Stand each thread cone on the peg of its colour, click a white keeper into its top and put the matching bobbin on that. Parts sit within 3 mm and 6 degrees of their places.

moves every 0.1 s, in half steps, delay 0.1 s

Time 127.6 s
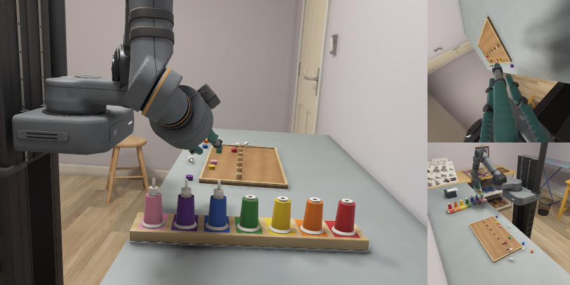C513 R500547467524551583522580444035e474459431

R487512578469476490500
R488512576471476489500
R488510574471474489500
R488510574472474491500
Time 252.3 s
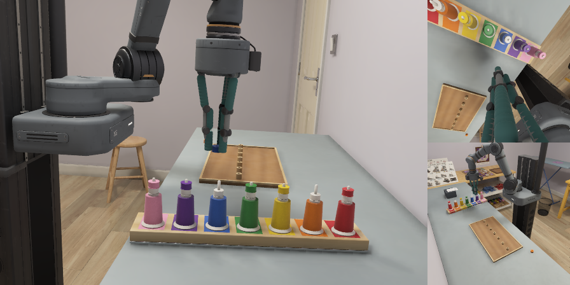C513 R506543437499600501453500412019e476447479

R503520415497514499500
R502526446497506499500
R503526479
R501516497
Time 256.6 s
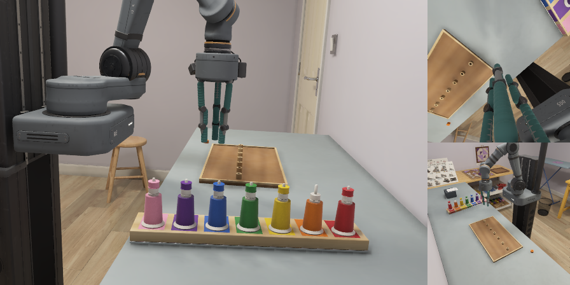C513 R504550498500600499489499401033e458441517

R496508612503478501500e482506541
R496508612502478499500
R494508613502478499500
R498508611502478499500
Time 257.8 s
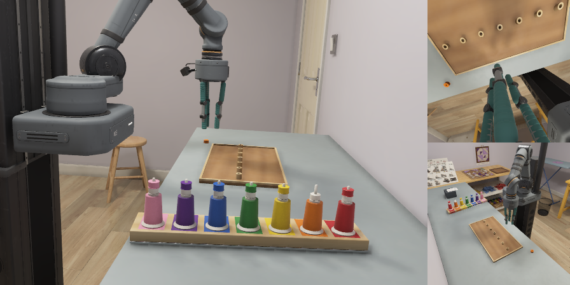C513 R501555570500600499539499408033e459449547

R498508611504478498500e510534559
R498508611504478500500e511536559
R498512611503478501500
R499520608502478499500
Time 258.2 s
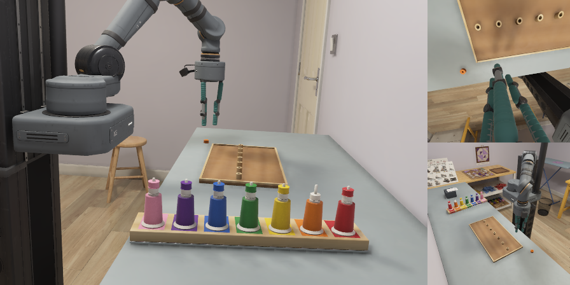C513 R499557597499600499555500417033e461457561

R501528607502478499500
R500536597504482498500
R502550581504490498500
R503552554504494498500
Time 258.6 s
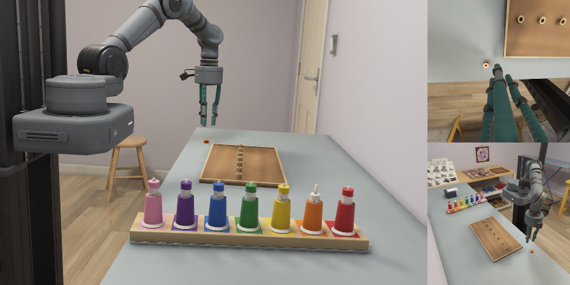C513 R498564616500600499565499424033e465470574

R505542524
R505526506
R504510500
hold
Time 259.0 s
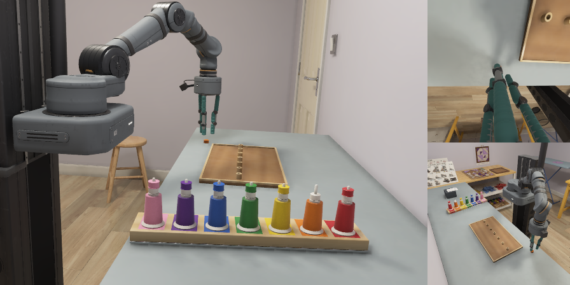C513 R499571621500600500566500425033e466474577

hold
hold
hold
R502520499
R504536498499500503500
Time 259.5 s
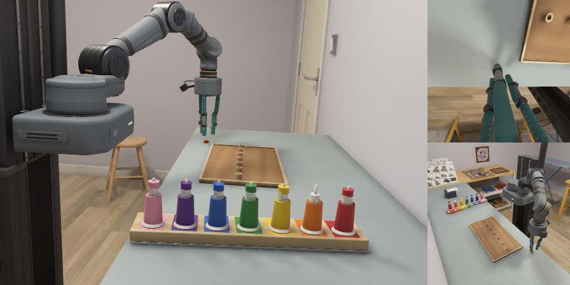C513 R499573621500600500566500425033e466475577

R502538499
R502528499
R500514500
hold
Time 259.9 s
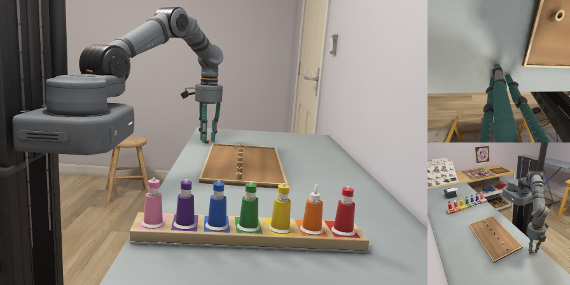C513 R499579620499600500566500425033e468478579

hold
R500500500500500500482
hold
hold
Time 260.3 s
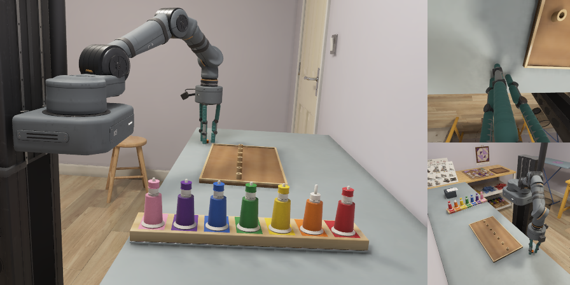C513 R499579621499600500566500425027e468478579

hold
hold
hold
R500500500500500500494
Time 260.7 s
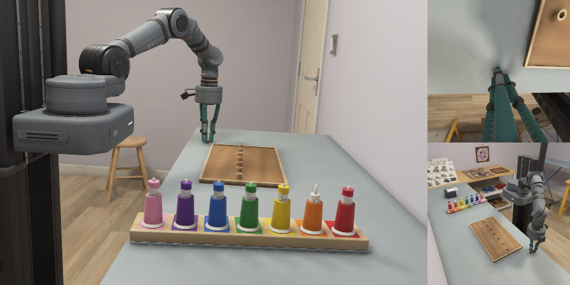C513 R499579621499600500566500425019e468478579

hold
hold
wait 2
R500478500
R501452497
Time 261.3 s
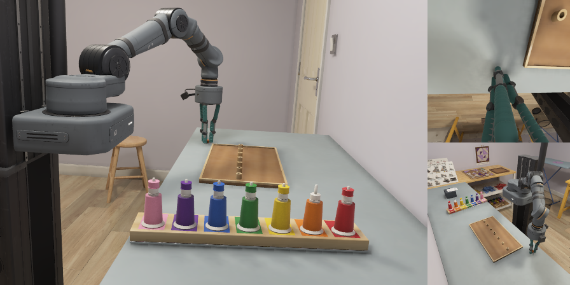C513 R499579621499600500566500425019e468477578

R503424483500504500500
R508410465500510500500
R515410442500518500500e489444452
R521422425498524501500
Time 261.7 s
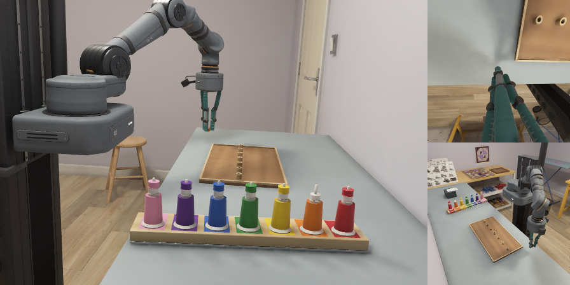C513 R501560614500600501561501421019e465466570

R521438411498528501500
R525452401498530501500
R527462395496530502500
R528470393496530502500
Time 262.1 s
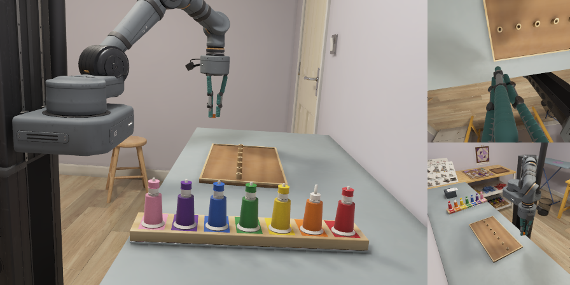C513 R506549597500600501545501411019e464455557

R529478390498530501500
R529482390498532501500
R528486388498532501500
R529492390498530501500
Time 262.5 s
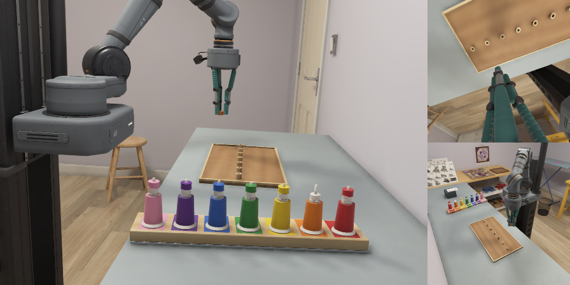C513 R512544570500600501521501402019e464448544

R529496390498530501500
R529496390496530502500
R529496390498530501500
R529498390498530501500e512498459
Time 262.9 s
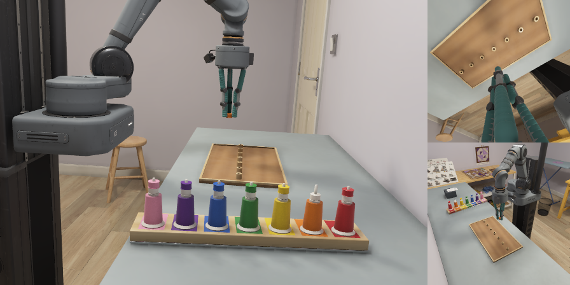C513 R517543550499600501501501400019e466446533

R526500389498530501500
R527500391498530501500
R529500390497528499500
R529500390498528501500
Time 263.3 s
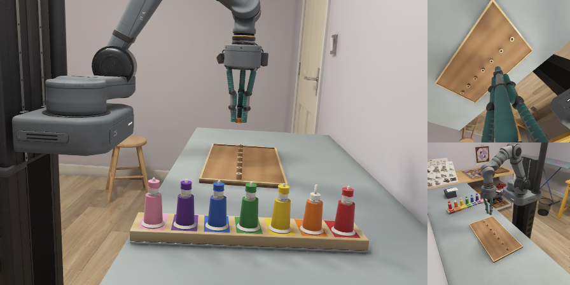C513 R524543526499600501479500402019e470445523

R527498391498530501500
R527498391499530498500
R529498390499530498500
R529498390498530501500
